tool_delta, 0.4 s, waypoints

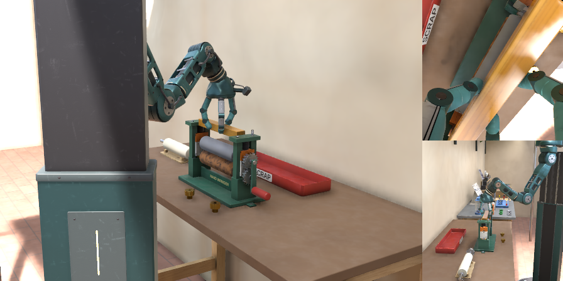R 33 359 1675, 1 100 0, -85 1 -52, 51, tips 0 -22 157, 34 20 153, -34 20 153. Base. Camera 574, 0 24 97, 100 -1 0

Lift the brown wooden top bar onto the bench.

R501499487499500500484t500535483i481489492m518490493 B500500500
